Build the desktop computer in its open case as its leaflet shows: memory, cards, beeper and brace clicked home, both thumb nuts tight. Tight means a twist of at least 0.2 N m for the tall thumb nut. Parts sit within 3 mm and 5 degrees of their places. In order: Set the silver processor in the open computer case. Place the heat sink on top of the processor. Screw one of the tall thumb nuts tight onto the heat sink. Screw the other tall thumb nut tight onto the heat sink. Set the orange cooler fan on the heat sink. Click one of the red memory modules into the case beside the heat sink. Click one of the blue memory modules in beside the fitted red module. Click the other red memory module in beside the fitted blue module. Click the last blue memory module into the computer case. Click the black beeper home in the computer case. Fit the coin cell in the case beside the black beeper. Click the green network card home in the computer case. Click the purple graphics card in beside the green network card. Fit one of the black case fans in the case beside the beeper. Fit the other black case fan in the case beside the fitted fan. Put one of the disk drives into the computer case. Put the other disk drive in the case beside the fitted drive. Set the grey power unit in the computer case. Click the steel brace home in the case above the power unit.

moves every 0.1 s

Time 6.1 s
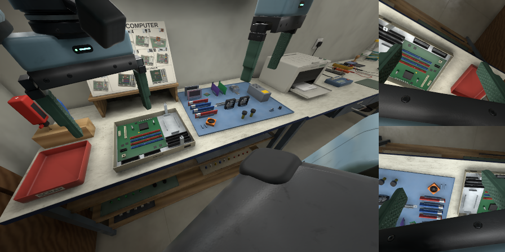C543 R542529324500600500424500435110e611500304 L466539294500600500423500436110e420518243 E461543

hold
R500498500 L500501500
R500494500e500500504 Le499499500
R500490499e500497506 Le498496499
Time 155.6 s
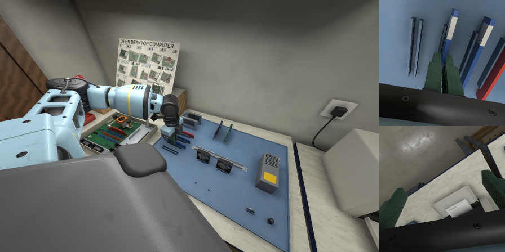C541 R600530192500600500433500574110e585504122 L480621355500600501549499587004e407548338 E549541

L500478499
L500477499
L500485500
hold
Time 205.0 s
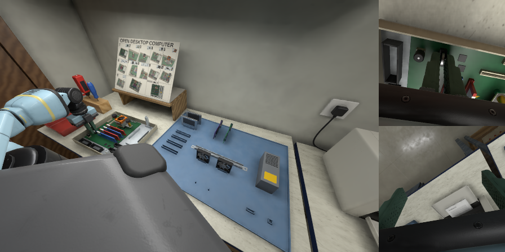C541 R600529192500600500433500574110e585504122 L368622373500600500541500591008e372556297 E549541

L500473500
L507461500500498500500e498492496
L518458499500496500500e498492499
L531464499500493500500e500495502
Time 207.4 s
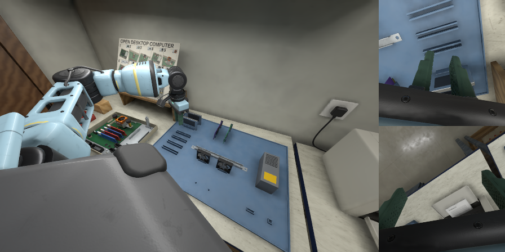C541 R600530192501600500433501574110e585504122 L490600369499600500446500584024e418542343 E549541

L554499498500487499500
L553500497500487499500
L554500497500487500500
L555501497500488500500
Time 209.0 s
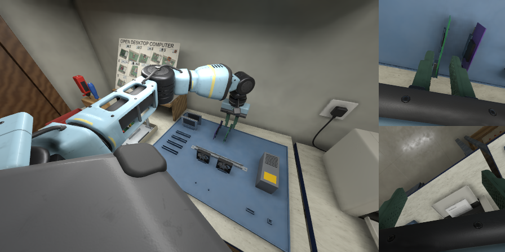C541 R600530192500600500433500574110e585504122 L549606367500600500412500548024e476542345 E549541

L497527502
L499520501
L501511500
hold
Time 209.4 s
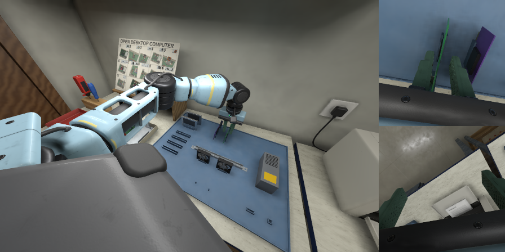C541 R600530192500600500433500574110e585504122 L548614368500600500413500549024e476547344 E549541

L500500500
L499500500500500500476
hold
hold
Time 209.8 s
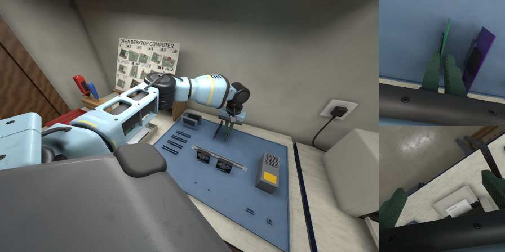C541 R600530192500600500433500574110e585504122 L548615368500600500413500549002e476547345 E549541

hold
L500498500
L500492500
L500484500
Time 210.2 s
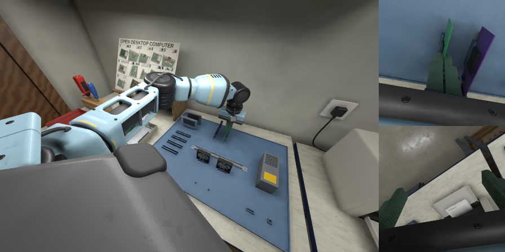C541 R600530192500600500433500574110e585504122 L548613368500600500413500549000e476547345 E549541

L500478500
L500476500
L500484500
hold
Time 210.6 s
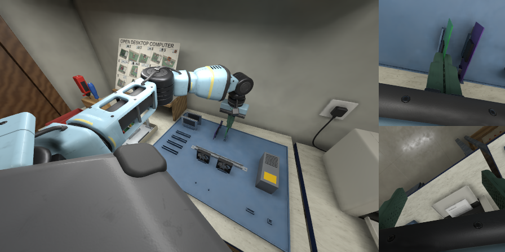C541 R600530192500600500433500574110e585504122 L548605368500600500413500549000e475543345 E549541

hold
L496484500e495488501
L489468500
L474465502
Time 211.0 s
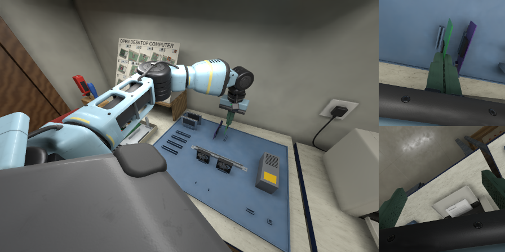C541 R600530192500600500433500574110e585504122 L546598368500600500413500549000e472539345 E549541

L460472502
L450482504500499500500
L446492504
L445497503499499501500e447500502
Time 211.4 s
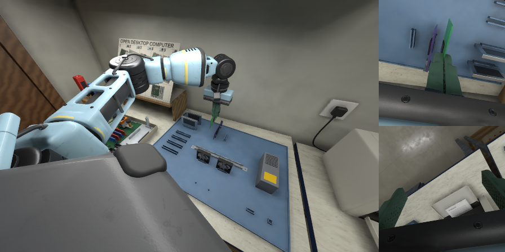C541 R600530192500600500433500574110e585504122 L526589369501600500412500548000e451536349 E549541

L445499503499499501500e448501499
L445500503e449504494
L444501504500499501500e450506491
L445500504e451508489
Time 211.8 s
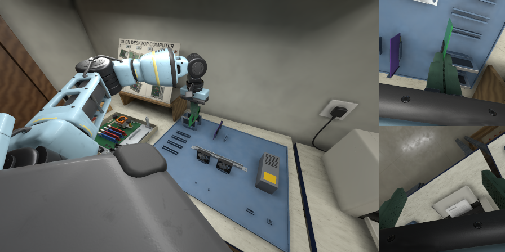C541 R600531192500600500433500574110e585504122 L502589370500600500412500547000e428537346 E549541

L446500503e454508485
L445499504499499500500
L445500504
L446500505
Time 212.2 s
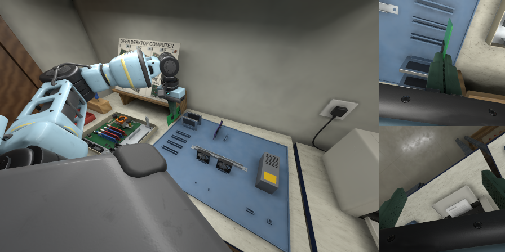C541 R600530192500600500433500574110e585504122 L477589371500600499411501546000e408541339 E549541

L447500507500499501500
L447500509
L447500512
L447499514500499500500
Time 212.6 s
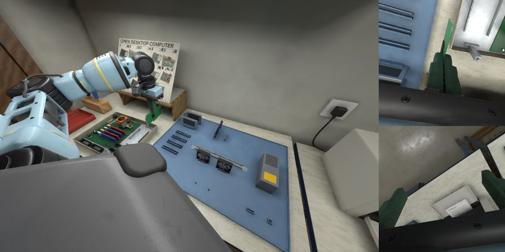C541 R600530192500600500433500574110e585504122 L453589375500600499411500545000e393546329 E549541

L448500515
L448500516500499501500e485509484
L448500518500499501500e489508487
L449499518e491507489
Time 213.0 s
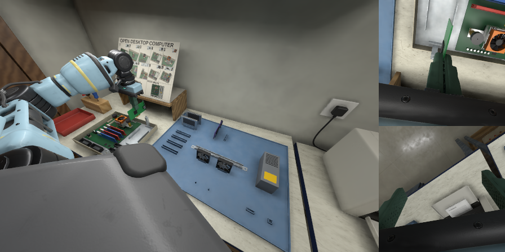C541 R600530192500600500433500574110e585504122 L433589381500600499410500544000e386549321 E549541

L449500518500499500500
L449501518
L448500518
L449499518501499501500
